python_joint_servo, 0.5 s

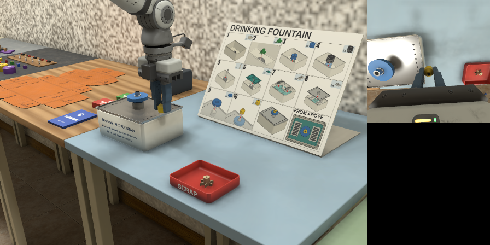R joints -13 37 87 0 56 2, 641 136 114, -1 0 -100, 19 -98 0, 23. Torso joints 497. Camera 150 -690 444, 52 77 -37, 82 -57 -6
arm.servo_j([-0.229, 0.645, 1.523, 0.003, 0.980, 0.040])
arm.gripper.move(0.023)
torso.move(0.497)

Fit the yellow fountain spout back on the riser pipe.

arm.servo_j([-0.386, 0.661, 1.380, 0.005, 1.106, 0.188])
arm.gripper.move(0.000)
